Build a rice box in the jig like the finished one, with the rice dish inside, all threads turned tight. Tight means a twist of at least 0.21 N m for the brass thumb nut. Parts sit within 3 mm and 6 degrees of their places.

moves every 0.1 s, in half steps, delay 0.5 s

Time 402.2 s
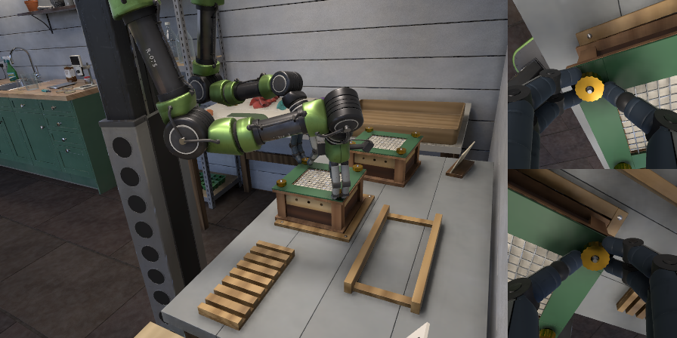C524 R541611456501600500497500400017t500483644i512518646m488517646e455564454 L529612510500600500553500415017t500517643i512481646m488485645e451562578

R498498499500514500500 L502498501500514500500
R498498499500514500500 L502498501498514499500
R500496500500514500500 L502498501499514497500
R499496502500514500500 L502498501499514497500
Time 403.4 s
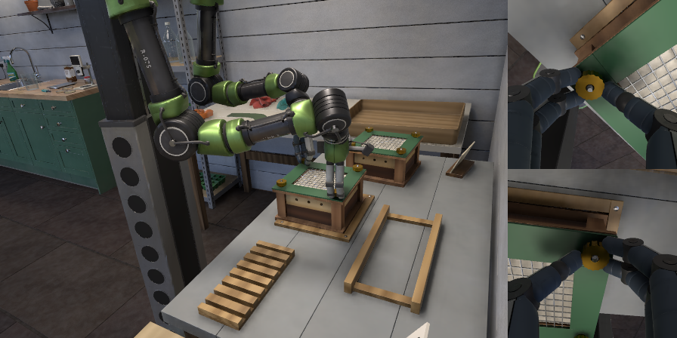C524 R541611456501600500465500406017t500483644i512518646m488516646e450565455 L528612510500600500522500403016t500517643i512481646m488486645e452563575

L503496502498516499500
R500498500 L503496502498526499500
L503496502499532497500
L503496502501536498500
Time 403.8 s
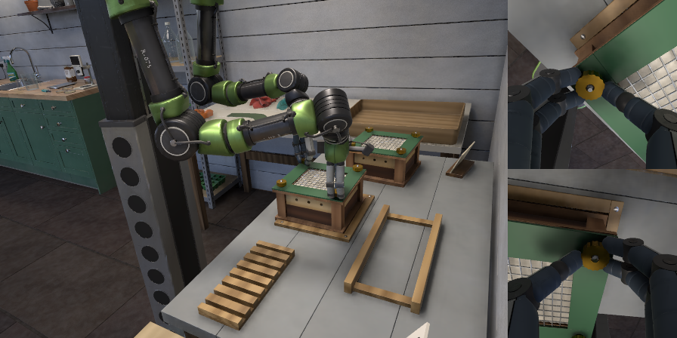C524 R541612456500600500469500405016t500483643i512518646m488516646e451565455 L528612510500600500526500403016t500517643i512481646m488486645e452563575

L503496502500536500500
L504496500500530500500
R499498502500500500500 L504496500498524499500
L504496500498518499500
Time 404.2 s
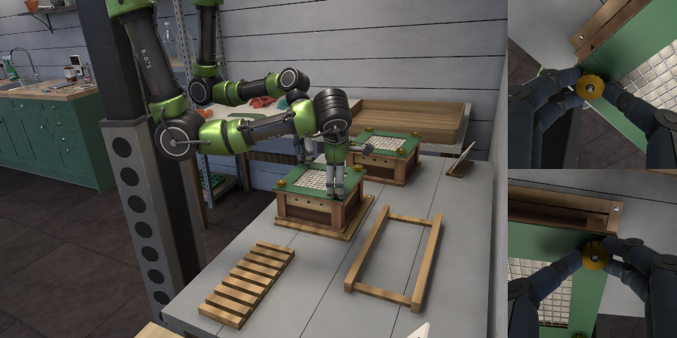C524 R541612456500600500469500405016t500483643i512518646m488516646e451565455 L528612510500600500514500401016t500517643i512481646m488487645e453563574

L504496500498516499500
L504496500501514498500
L499500502500500500500
hold
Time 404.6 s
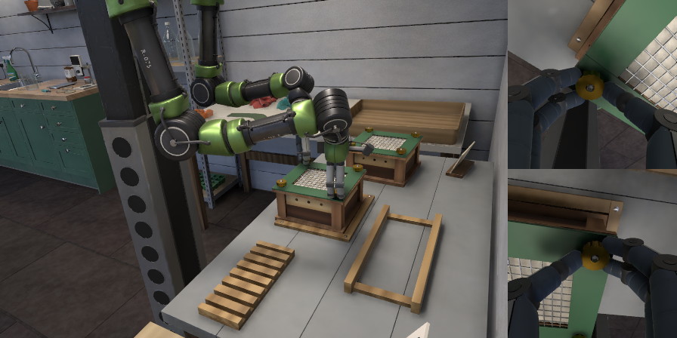C524 R541612456500600500469500405016t500483643i512518646m488516646e451565455 L528612510500600500497500400016t500517643i512481646m488487645e455564572

hold
hold
hold
R500498500500496500500t500523489i500477490m500481492 L500498500500494500500t500477489i500525489m500515493
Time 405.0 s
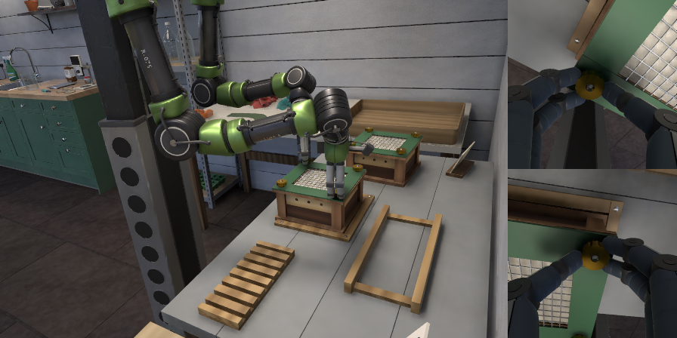C524 R541612456500600500469500405016t500483643i512518646m488516646e451565455 L528612510500600500491500400016t500517643i512481646m488487645e456564572

R500498500500492500500t500511496i500489496m500491497 L500498500500486500500t500489496i500512496m500507497
R499498502500490500500t500499500i500501500m500501500 L500496500500480500500t500501500i500500501m500499500
R499496502500490500500t500498500i500502500m500502500 L500496500498478499500t500502500i500498500m500498500
R499496502500490500500t500497500i500502500m500503500 L500496500498478499500t500503500i500497500m500498500
R500492500500490500500t500497500i500503500m500503500 L499492502500480500500t500503500i500497500m500497500
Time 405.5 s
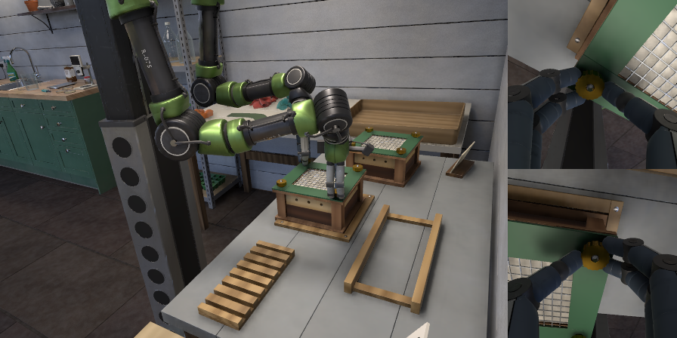C524 R541612456500600500469500405016t500483643i512518646m488516646e451565455 L528612510500600500493500400016t500517643i512481646m488487645e455564572

R497472501500492500500t500490501i500510500m500510500 L499470502500486500500t500511501i500491500m500487500
R496448502t500490501i500510500m500512500 L500448500500492500500m500485500
R487428506500496500500i500507500m500509500 L506428494500492500500t500508501
R476420513500492500500t500495501m500504500 L517420487500488500500t500504501m500495501
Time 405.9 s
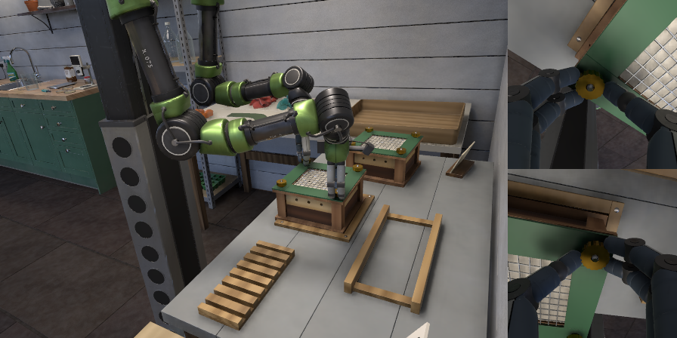C524 R541611456500600499474499404021t500481644i512520646m488519646e452564455 L528611510500600500503500400020t500519644i512479647m488485646e454564573

R454432526500486500500 L542432474500478500500
R431452540500478500500 L566452460500468500500
R405474557500470500500 L594474445500454500500
R387488567502462501500 L611486432500444500500
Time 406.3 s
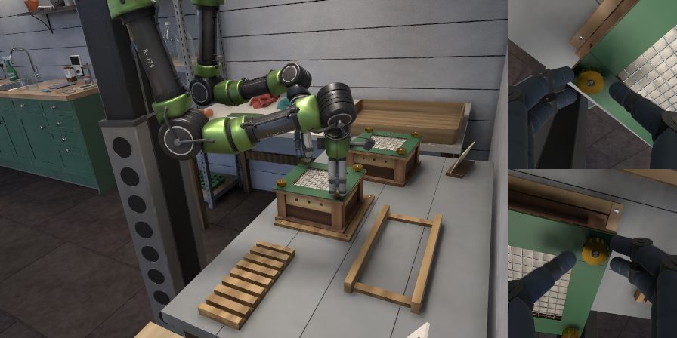C524 R541606457500600500478500402040t500472645i512529647m488529646e454564455 L528606510500600499513499401040t500529644i512471647m488472646e454563573

R380498570501462503500 L619496427501442498500
R385506566501464503500 L612504430501444498500
R407524554502470501500 L590522444501456498500
R431544540502478501500 L564540459499466497500
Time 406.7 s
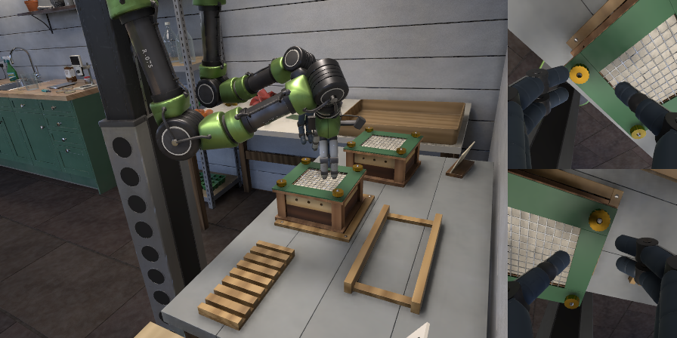C524 R533595462501600499487499401045t500469645i512530647m488531646e447565456 L536596505500600499526499404045t500531645i512470647m488469647e465565567

R458558524502486501500 L538556476499480497500
R477560514 L518560490
R490544505 L507546497
hold
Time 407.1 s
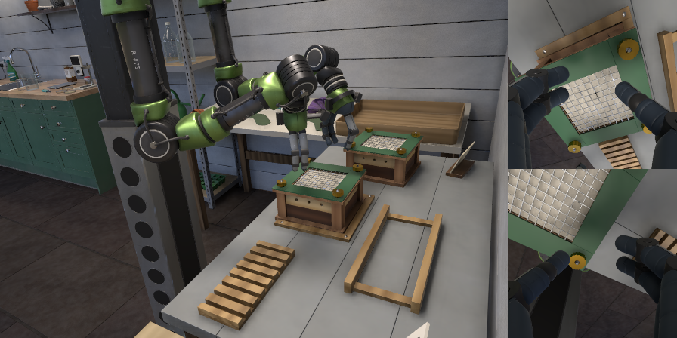C524 R514595473500600499509499400045t500469646i512530647m488531646e432565457 L556595493499600500556500417045t500531645i512469647m488469647e481565555

L499508502500500500500
hold
hold
L497498501
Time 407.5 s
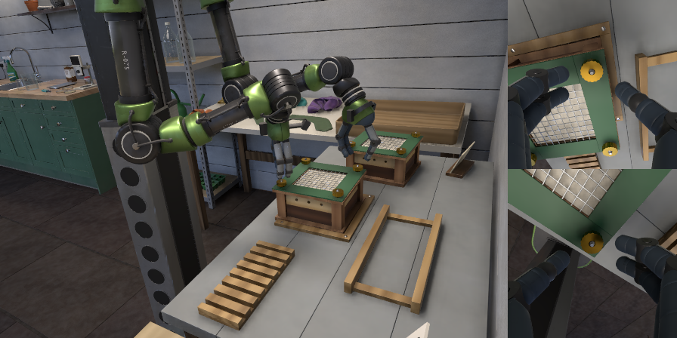C524 R507605477500600500517500402045t500469646i512530647m488531646e425565457 L563604489500600500566500425045t500531645i512469647m488469647e483564554

hold
hold
L497496501
hold
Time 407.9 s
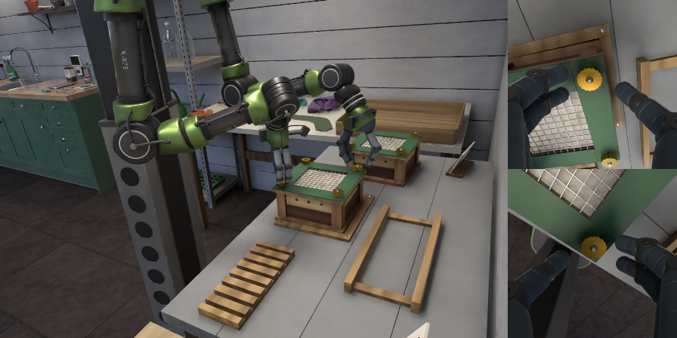C524 R507606477500600500517500402045t500469646i512530647m488531646e425565457 L563606489500600500566500425045t500531645i512469647m488469647e483564554

hold
L500498500
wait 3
R499508502498492499500t500508500i500492500m500492500 L496510502t500492500i500508500m500509500
R499516502498484499500t500512500i500488500m500489500 L496522502500498500500t500488500i500512500m500512500
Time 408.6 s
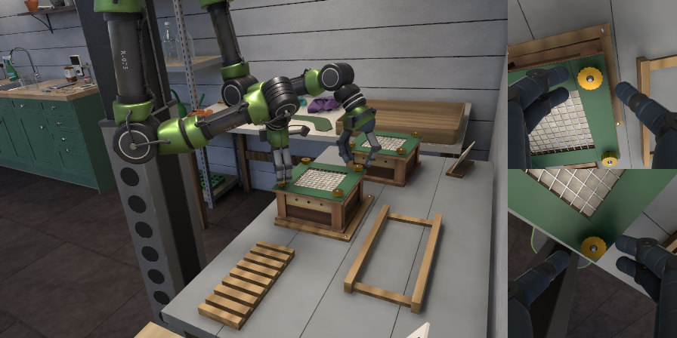C524 R507606477500600500517500402045t500469646i512530647m488531646e425565457 L563606489500600500566500425045t500531645i512469647m488469647e483564554

R499524502500482500500t500512500i500488500m500489500 L496530502t500488500i500512500m500512500
R499528502500486500500i500490500m500489500 L499528502t500495500i500504500m500504500
Rt500508497i500494498m500494498 L499518502t500492497i500506498m500507498
R497512501500498500500t500517493i500487495m500488496 Lt500482492i500515494m500515494
Rt500527486i500480491m500482492 L497502501498502499500t500472485i500523490m500524490
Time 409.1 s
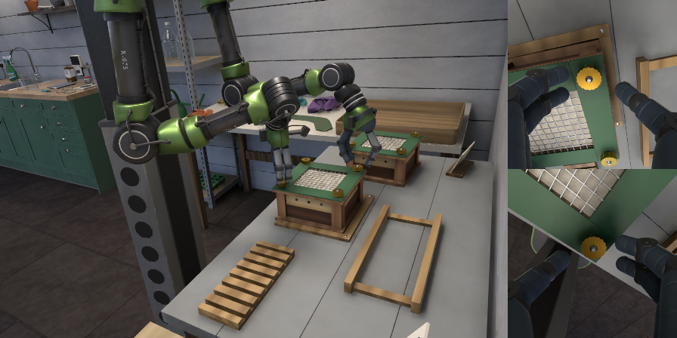C524 R507607477500600500519500402038t500472646i512527647m488528646e425565457 L563607489500600500566500425038t500528645i512473647m488473647e483564554

R497502501500502500500t500530484i500476490m500478491 Lt500472485i500523490m500524490
R497502501t500528485i500477490 L497500501500502500500
R496502500500504500500 L497500501500502500500
R496502500500508500500 L497498501500508500500i500522491
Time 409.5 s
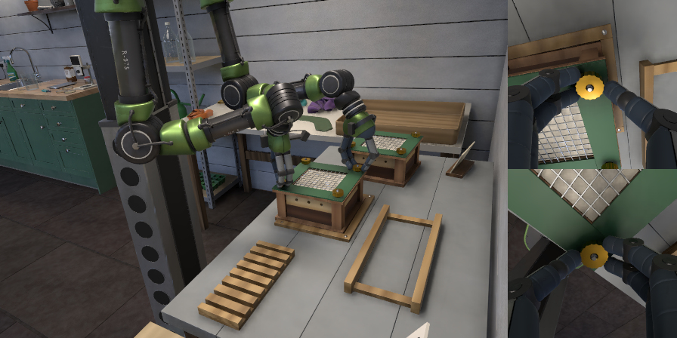C524 R507611477500600500527500404020t500481645i512518647m488518646e426565457 L563611489500600500566500425022t500519645i512480646m488481647e483564554

R496502500500516500500 L497498501500516500500
R497502501500524500500 L497498501500524500500
R497500501500532500500 L497498501500530500500
R497500501500536500500 L497500501498534499500
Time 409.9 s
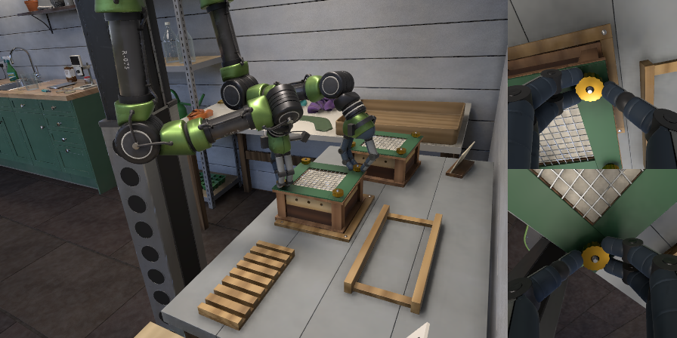C524 R507611478500600500526500404017t500483644i512517646m488517645e426565457 L563611489500600500566500425017t500517643i512483645m488483646e482565554

R496500500500538500500 L497500501498536499500
R498502499500538500500 L497498501498536499500
R498502499500538500500 L497498501500536500500
R498500499500538500500 L497498501500538500500
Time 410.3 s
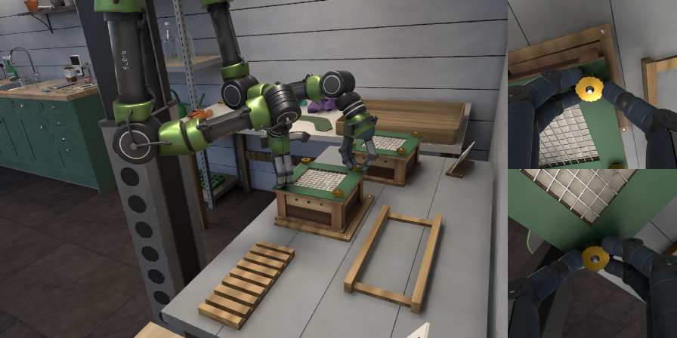C524 R507611478500600499517499401017t500483644i512517646m488518645e424565457 L563611489500600500559500419017t500517643i512482645m488483646e483564554

R497500501501538498500 L497500501500538500500
R498500499501538498500 L497498501498538499500
R497500501501538498500 L497498501498536499500
R497500501500538500500 L497498501500536500500
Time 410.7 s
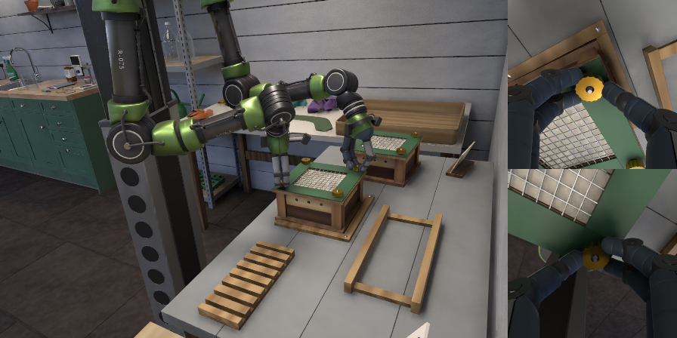C524 R508611478500600499496499400017t500483644i512517646m488517645e421564456 L563611489500600500541500409017t500517643i512482645m488484646e485564554

R497500501500538500500 L497500501500538500500
R497500501500538500500 L499498502500538500500
R496502500501538498500 L502498501499538497500t500473486i500524490m500520491
R497502501500538500500 L502498501498536499500
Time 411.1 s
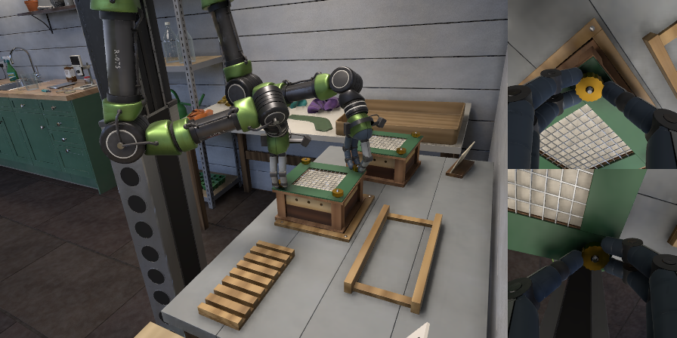C524 R508611478500600499475499403017t500483644i512517646m488518645e417563456 L563611489500600500521500402017t500517643i512482645m488483646e487564553

R497500501502538501500 L502498501498536499500
R497500501502538501500 L504498500500536500500
R496500500501538498500t500527486m500477490 L504498500500536500500i500525489m500517492
R496500500500540500500 L504498500499536497500
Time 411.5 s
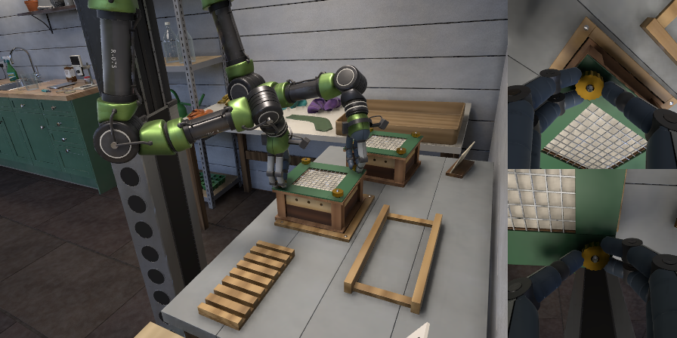C524 R508611477500600499455499411017t500483644i512517646m488518646e414562455 L562611489500600500500500400016t500517643i512482646m488486645e489563552

R497502501500540500500 L504498500499536497500
R497502501500540500500 L507498500498536499500i500528488m500513494
R497500501500538500500 L508496498500536500500
R498500499500536500500 L508496498498536499500
